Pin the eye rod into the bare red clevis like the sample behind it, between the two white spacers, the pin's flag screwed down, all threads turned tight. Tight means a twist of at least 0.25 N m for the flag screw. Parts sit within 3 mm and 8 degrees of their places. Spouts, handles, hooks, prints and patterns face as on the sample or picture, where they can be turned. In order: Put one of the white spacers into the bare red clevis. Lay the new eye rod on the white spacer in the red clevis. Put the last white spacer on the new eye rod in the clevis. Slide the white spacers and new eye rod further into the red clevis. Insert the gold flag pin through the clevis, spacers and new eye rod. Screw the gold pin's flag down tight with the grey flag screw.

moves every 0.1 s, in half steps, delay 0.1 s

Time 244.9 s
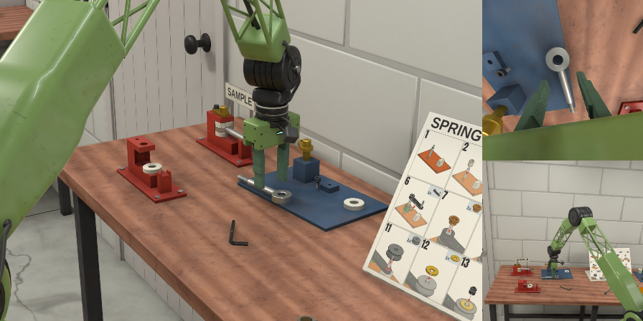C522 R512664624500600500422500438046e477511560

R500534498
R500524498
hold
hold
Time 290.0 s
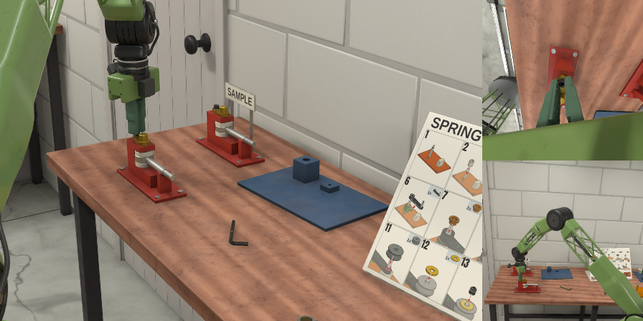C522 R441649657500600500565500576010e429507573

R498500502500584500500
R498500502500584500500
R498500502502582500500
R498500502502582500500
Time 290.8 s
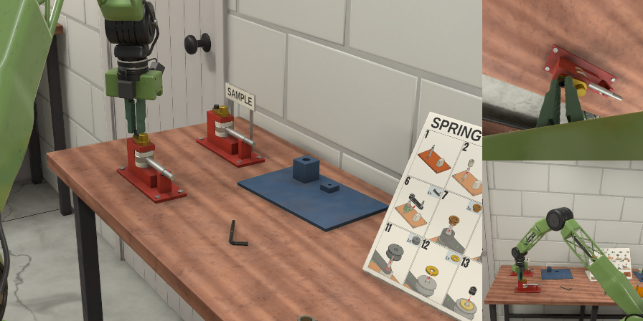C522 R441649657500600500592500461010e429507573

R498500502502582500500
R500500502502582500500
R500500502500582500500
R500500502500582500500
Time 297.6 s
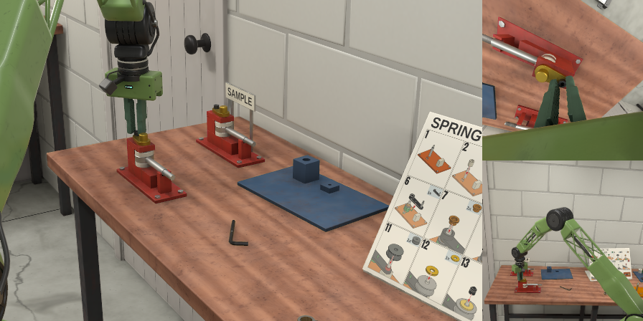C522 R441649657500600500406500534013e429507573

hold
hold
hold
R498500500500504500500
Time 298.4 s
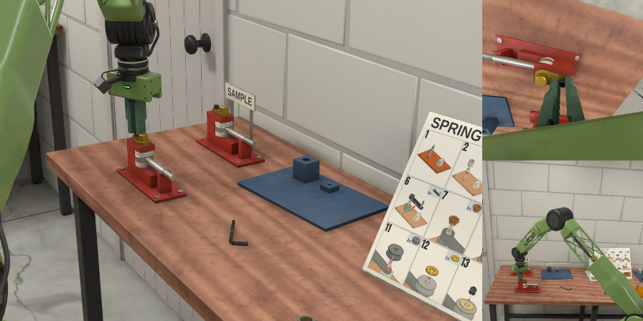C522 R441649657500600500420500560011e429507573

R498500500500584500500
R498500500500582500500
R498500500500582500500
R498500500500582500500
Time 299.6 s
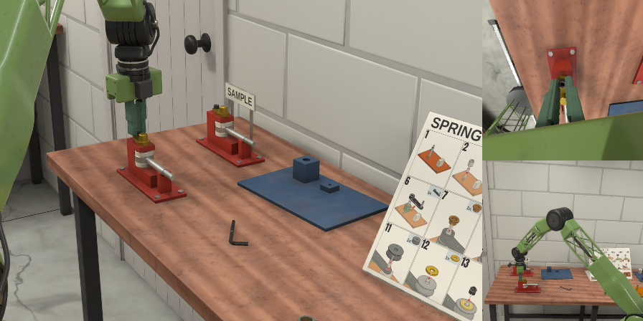C522 R441650657500600500581500558011e429508573

R498500502500584500500
R498500502500584500500
R498500502500582500500
R500500502500582500500
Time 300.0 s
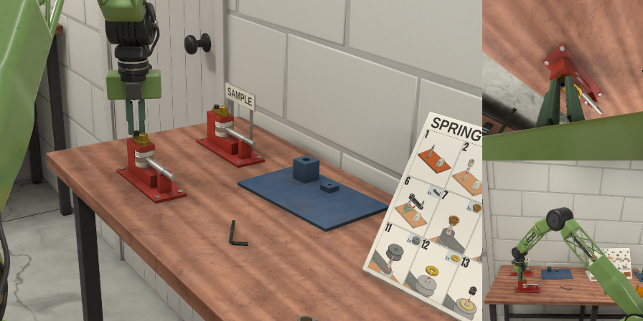C522 R441650657500600500600500499011e429508573

R500500502500582500500
R500500502500582500500
R500500502500584500500
R500500502500584500500
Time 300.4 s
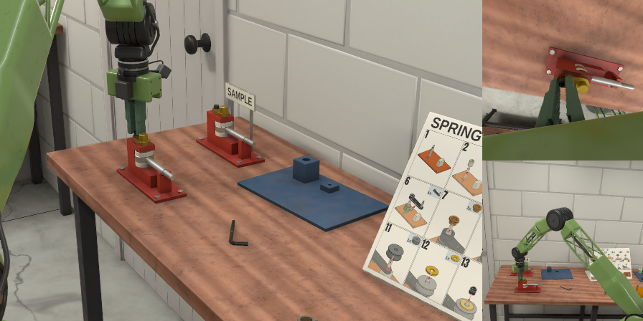C522 R441650657500600500581500441011e430508573

R500500502500582498500
R500500502500582498500
R500500502500582500500
R500500502500582500500
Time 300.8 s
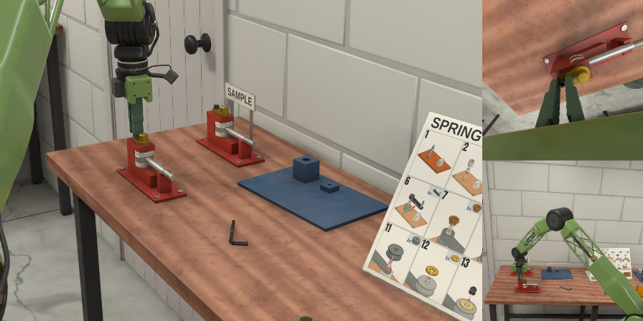C522 R441650657500600500531500405011e429508573

R500500502500584500500
R500500502500584500500
R500500500500582500500
R500500500500582500500
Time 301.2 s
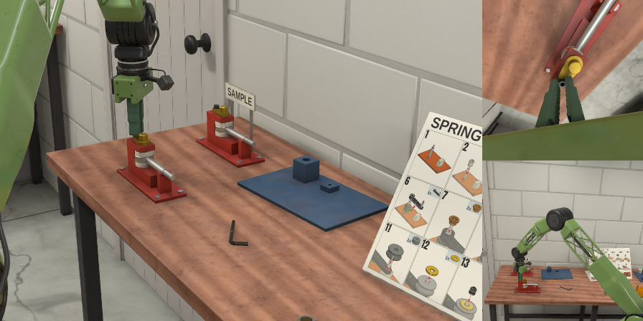C522 R441650657500600500469500405011e429508574

R500500500500582500500
R500500500500582500500
R500500500500582500500
R500500500500582500500
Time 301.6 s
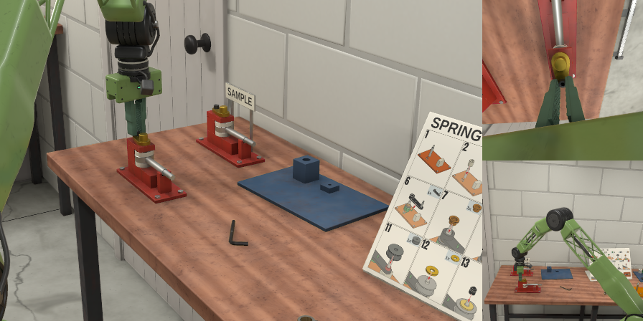C522 R441650657500600500419500441011e430508573

R500500500500582500500
R500500500500568500500
R500500500500536500500
R500500500500512500500
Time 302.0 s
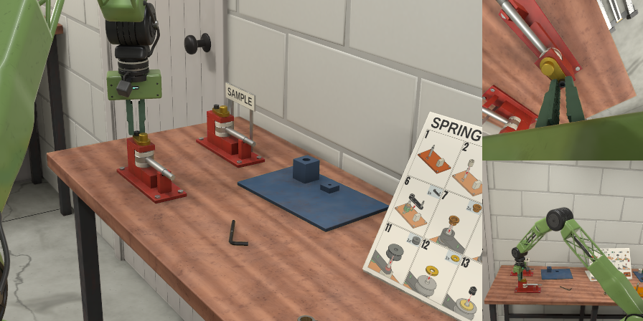C522 R441650657500600500401500488011e430508573

hold
hold
R500500500500498500510
R500500500500498500506
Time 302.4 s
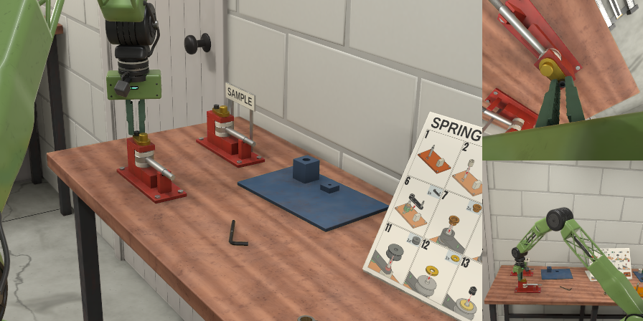C522 R441650657500600500400500493012e430508573

hold
hold
R500500500500488500500
R500500500500456500500
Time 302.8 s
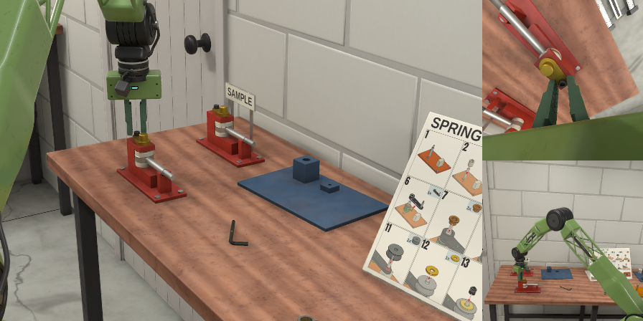C522 R441650657500600500400500491018e430508573

R500500500500428500500
R500500500500420500500
R500500500500420500500
R500500500500418500500
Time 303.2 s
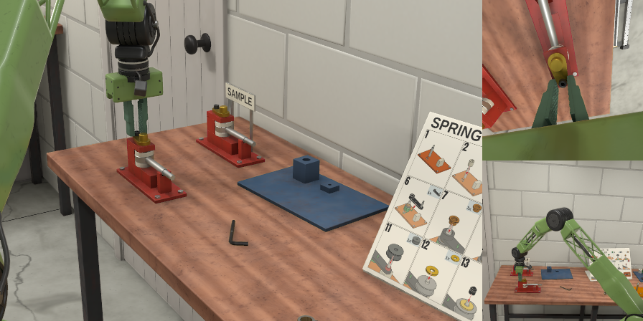C522 R441650657500600500418500443018e430508573

R498500500500418500500
R498500500500418500500
R500500500500418500500
R502500500500418500500
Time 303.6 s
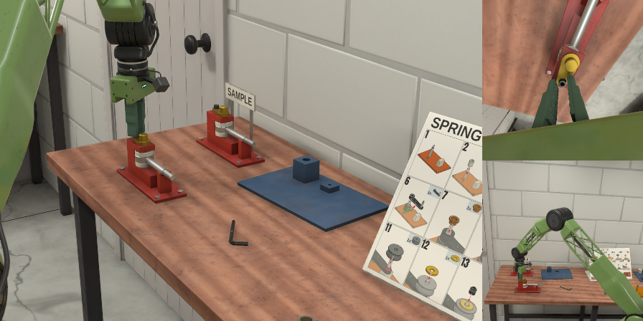C522 R441650657500600500467500405018e429508574

R500500500500420500500
R500500500500420500500
R500500500500418500500
R500500500500418500500
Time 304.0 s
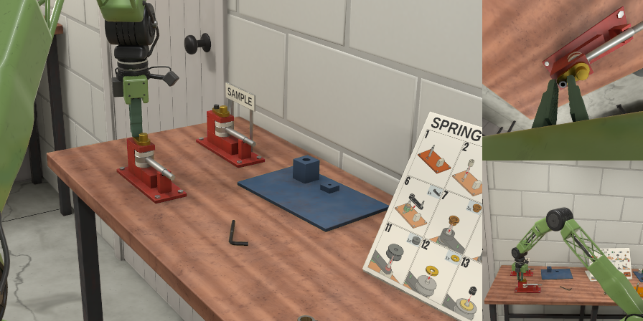C522 R441650657500600500529500404018e429508573

R500500500500418500500
R500500500500418500500
R500500500500418500500
R500500500500418500500
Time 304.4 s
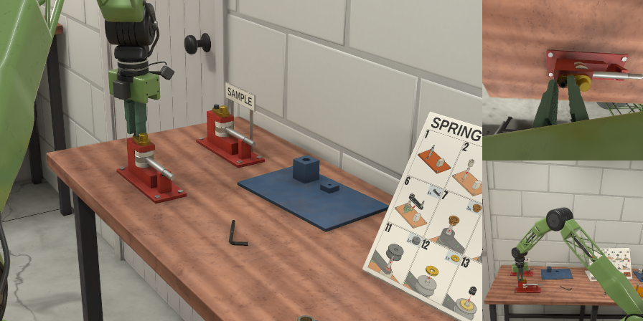C522 R441650657500600500579500439018e429508573

R500500500500420500500
R500500500500420500500
R500500500500418500500
R500500500500418500500
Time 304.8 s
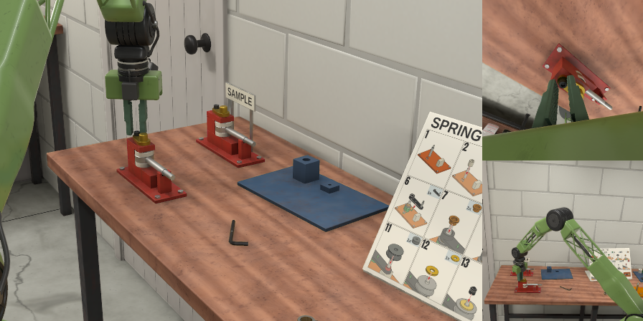C522 R441650657500600500600500497018e429508573

R500500500500418500500
R500500500500418500500
R500500500500418500500
R500500500500420500500
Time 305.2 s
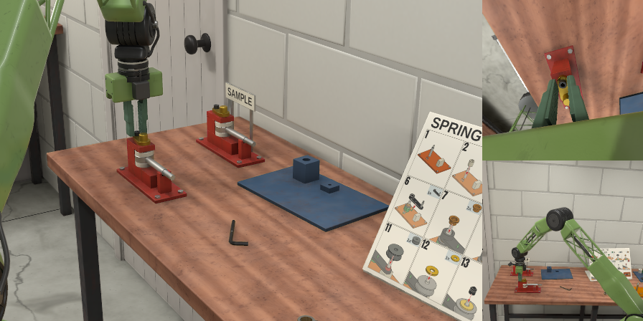C522 R441650657500600500583500556018e430508573

R500500500500420500500
R500500500500418500500
R500500500500418500500
R500500500500418498500
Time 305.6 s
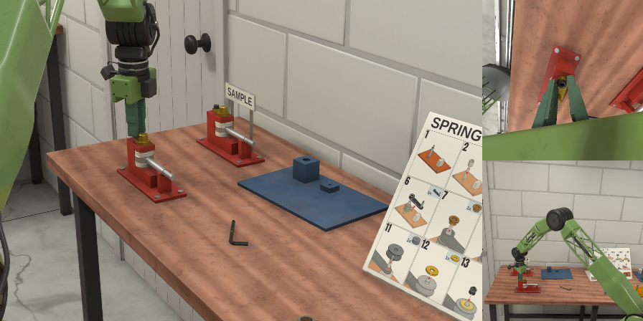C522 R441650657500600500534500594018e430508573

R500500500500418498500
R500500500500418500500
R500500500500420500500
R500500500500420500500
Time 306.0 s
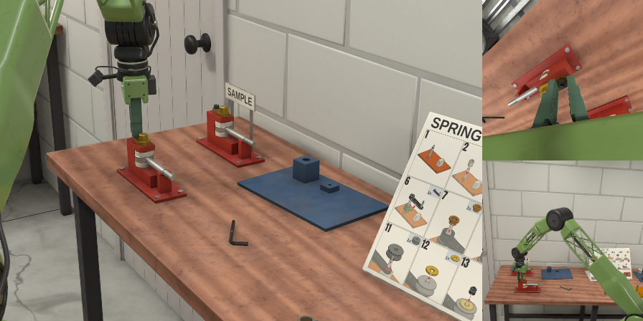C522 R441650657500600500473500596018e429508573

R500500500500418500500
R500500500500418500500
R500500500500418500500
R500500500500420500500
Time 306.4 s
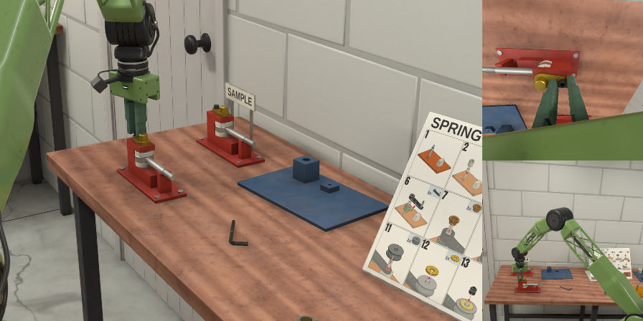C522 R441650657500600500422500562018e429508573

R500500500500446500500
hold
hold
hold
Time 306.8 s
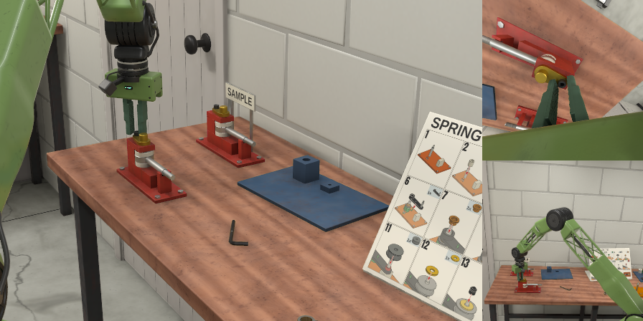C522 R441650657500600500406500534018e429508573

R500500500500500500482
hold
hold
hold
hold
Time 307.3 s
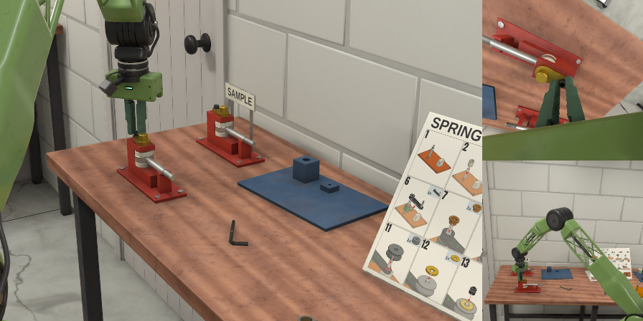C522 R441650657500600500406500534012e429508573

hold
R500498500500512500500
R500498500500544500500
R498498500500572500500
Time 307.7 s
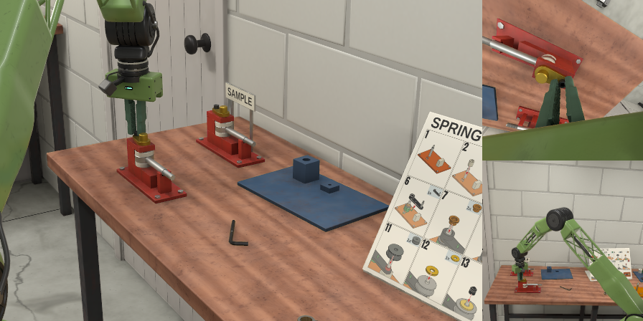C522 R441650657500600500407500538011e429508573

R498500500500582500500
R498500500500582500500
R500500500500582500500
R498500500500582500500
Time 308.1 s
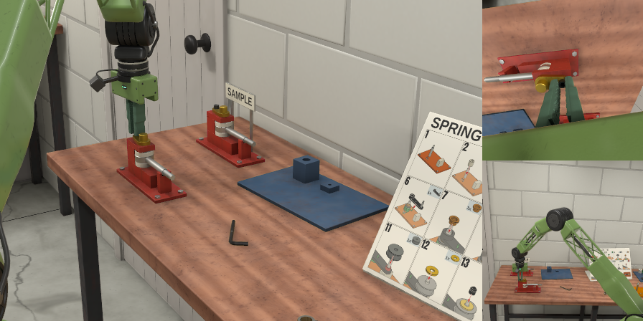C522 R441650657500600500443500582011e429508573

R498500500500582500500
R498500500500582500500
R498500500500582500500
R498500500500580500500
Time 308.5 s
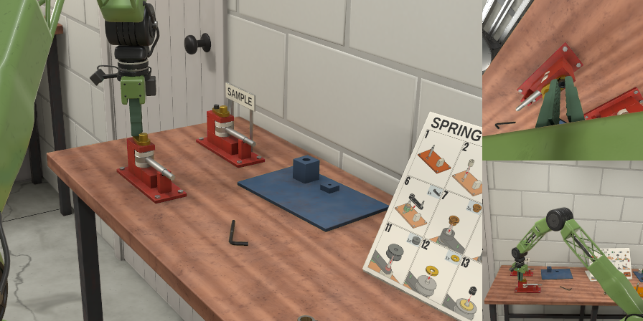C522 R441650657500600500495500600011e429508574

R498500502500580500500
R498500502500582500500
R498500502500582500500
R498500502500582500500
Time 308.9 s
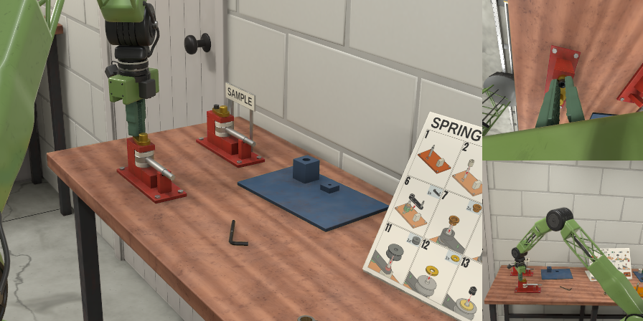C522 R441650657500600500560500580011e429508574

R498500502500582500500
R498500502500582500500
R498500502502582500500
R500500502502582500500
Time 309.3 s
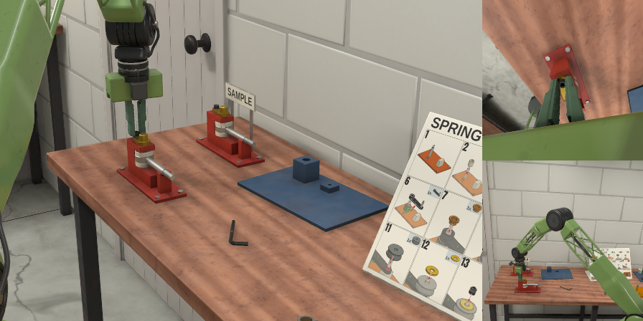C522 R441650657500600499596500529011e429508574

R500500502500582500500
R498500502500582500500
R498500502500582500500
R500500502500582500500
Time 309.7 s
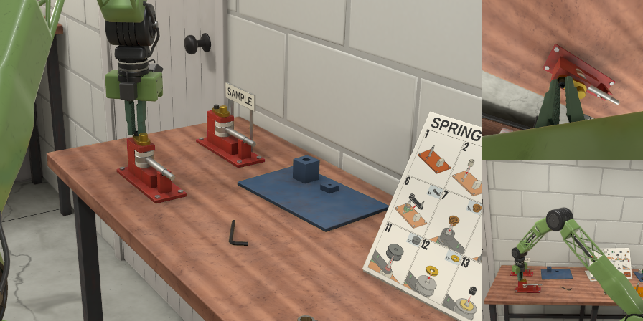C522 R441650657500600500595500468011e430508574

R500500502500582500500
R500500502500582498500
R500500502500582498500
R500500502500580500500
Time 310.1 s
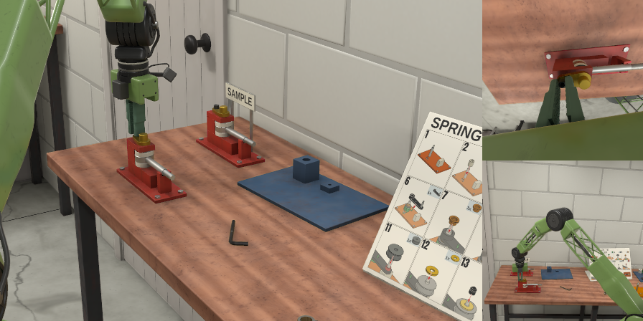C522 R441650657500600500558500418011e429508574

R500500502500580500500
R500500502500582500500
R500500502502582500500
R500500502500582498500
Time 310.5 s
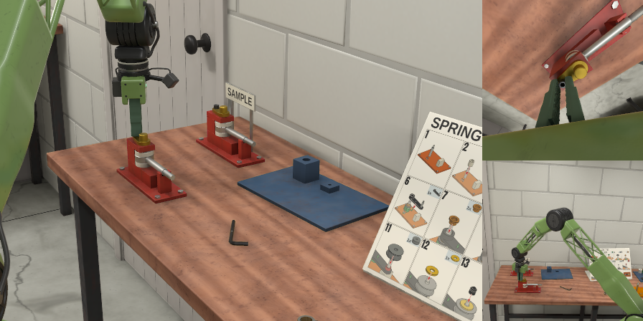C522 R441650657500600500500500400011e430508574

R500500500500582500500
R500500500502582500500
R500500500500582500500
R500500500500582500500
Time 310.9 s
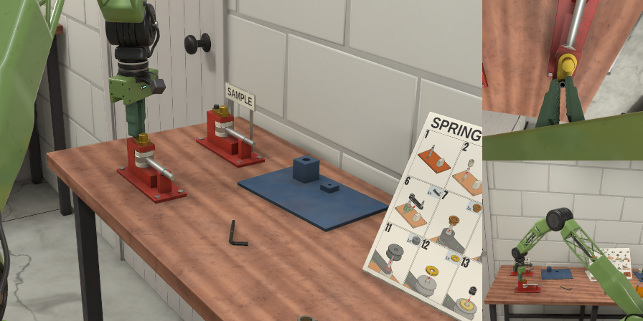C522 R441650657500600500441500419011e430508574

R500500500500582498500
R500500500500582500500
R500500500500580500500
R500500500500554500500
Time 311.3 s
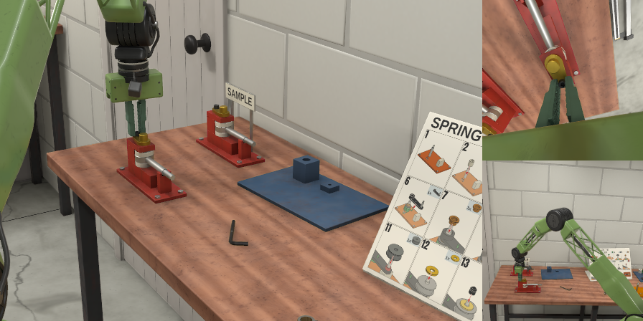C522 R441650657500600500405500469011e430508574

R500500500500520500500
hold
hold
R500500500500500500510
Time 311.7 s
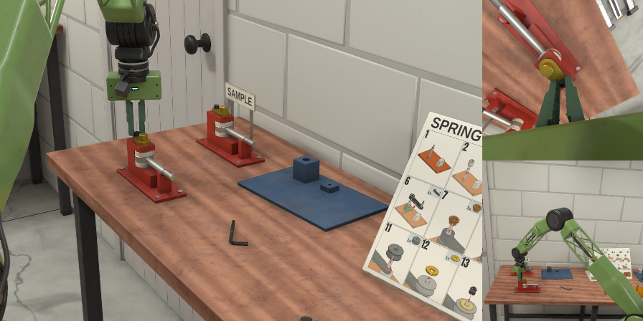C522 R441650657500600500400500492011e430508574

R500500500500500500506
hold
hold
R500500500500488500500
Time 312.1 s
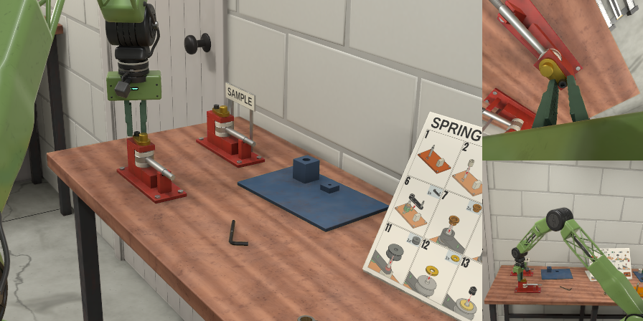C522 R441650657500600500400500493017e430508574

R500500500500456500500
R500500500500428500500
R500500500500420500500
R498500500500418500500
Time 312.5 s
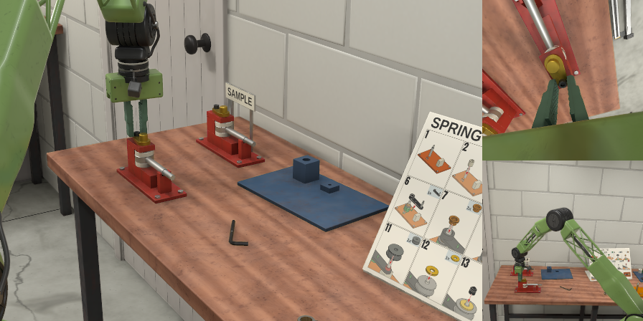C522 R441650657500600500410500456017e430508574

R498498500500418500500
R500498500500420500500
R502500500500420500500
R500502502500418500500
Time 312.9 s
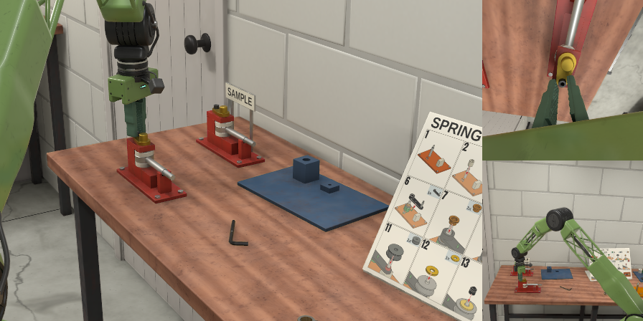C522 R441650657500600500453500412017e429508574

R500500500500418500500
R500500500500418500500
R500500500500418500500
R500500500500420500500
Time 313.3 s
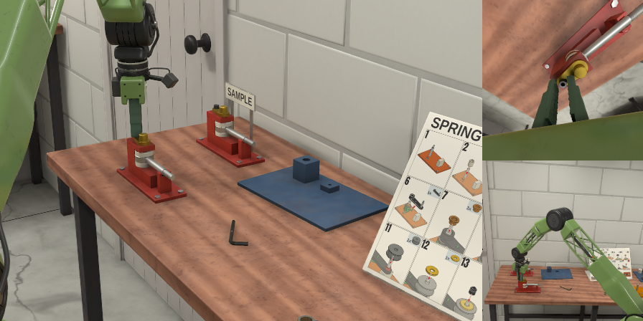C522 R441650657500600500514500401017e429508574

R500498500500420500500
R500498500500418500500
R500500500500418500500
R500500500500420500500
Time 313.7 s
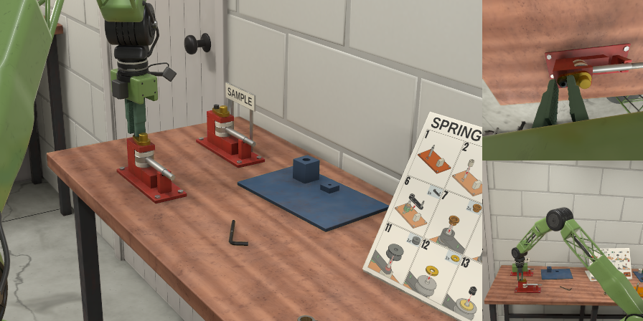C522 R441650657500600500569500427017e429508573

R500500500500420500500
R500500500498418500500
R500500500498418500500
R500500500500418500500
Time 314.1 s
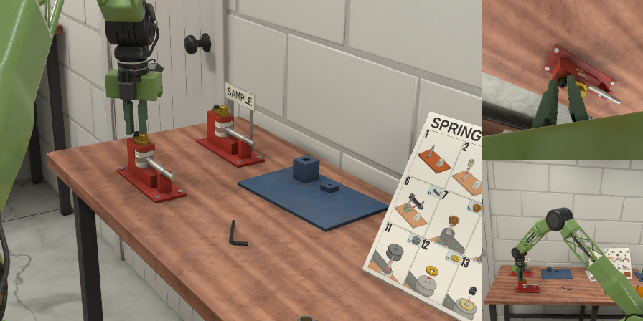C522 R441650657500600500598500481017e429508574

R500500500500418500500
R500500500500422500500
R500502500500448500500
R500500500500480500500
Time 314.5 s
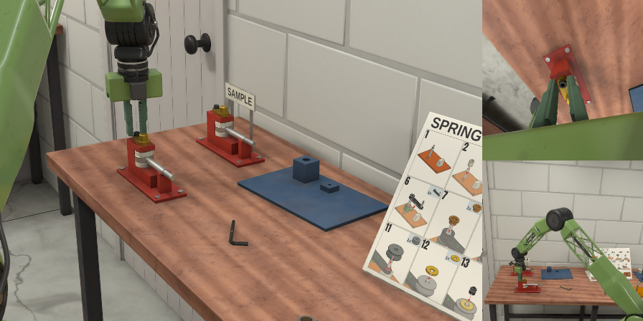C522 R441650657500600500594500534017e429508574

R500500500500496500500
R500500500
R500500500500500500483
hold
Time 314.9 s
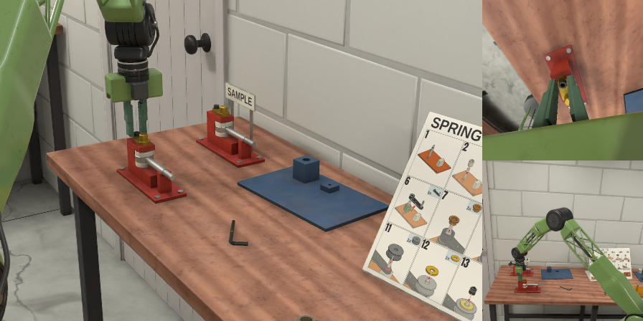C522 R441650657500600500590500543017e429508574

hold
hold
hold
hold
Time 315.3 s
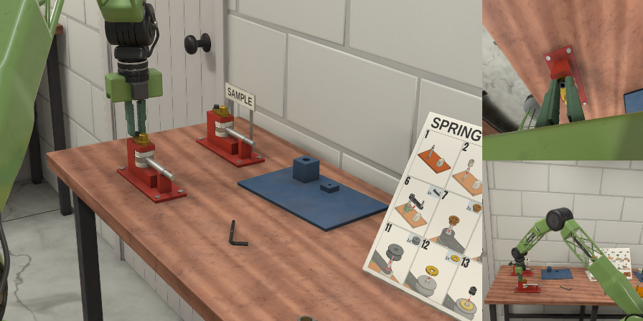C522 R441650657500600500590500543012e429508574

R500500500500504500500
R500500500500528500500
R500500500500560500500
R500500500500576500500
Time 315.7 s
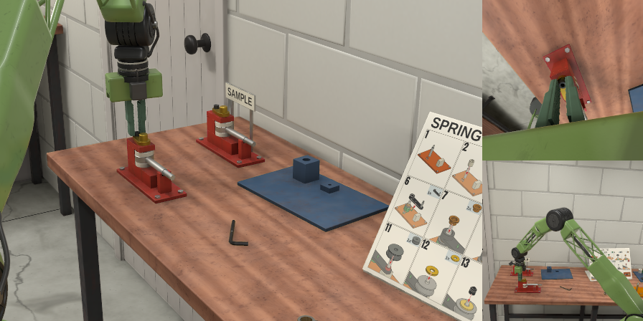C522 R441650657500600500596500528011e429508574

R500500500500580500500
R500500500500580500500
R500500500500566500500
R498500500500544500500
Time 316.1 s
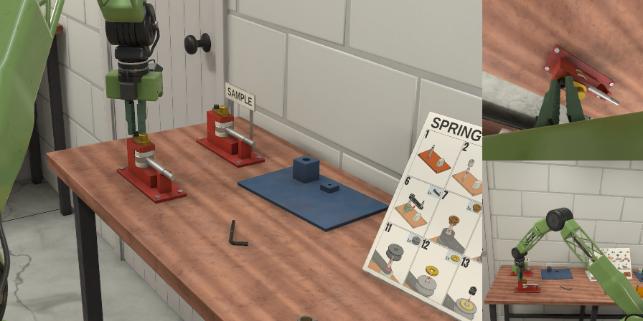C522 R441650657500600500595500470011e429508574

R498500500500530500500
R498500500500526500500
R498500500500526500500
R498500500500526500500
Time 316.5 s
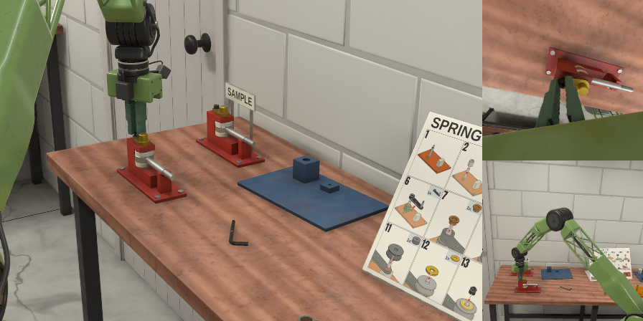C522 R441650657500600500585500448011e430508574

R498500500500526500500
R498500500500528500500
R498500500500544500500
R498500500500566500500
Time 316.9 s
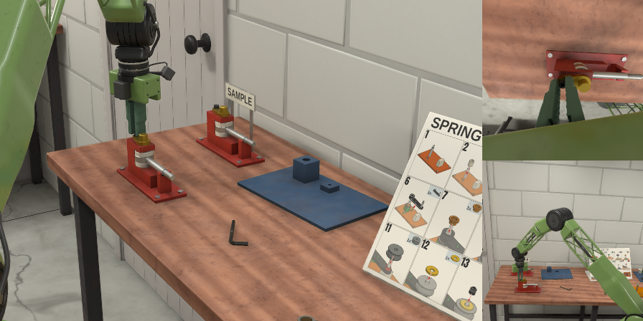C522 R441650657500600500571500430011e430508574

R498500500500570500500
R498500500500552500500
R498500500500534500500
R498500500500528500500
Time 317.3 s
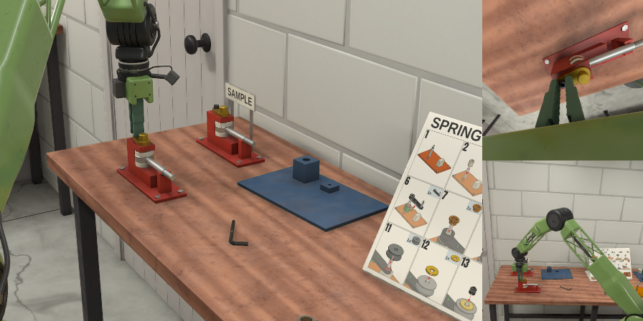C522 R441650657500600500535500406011e430508574

R498500500500528500500
R500500500500500500500
hold
hold
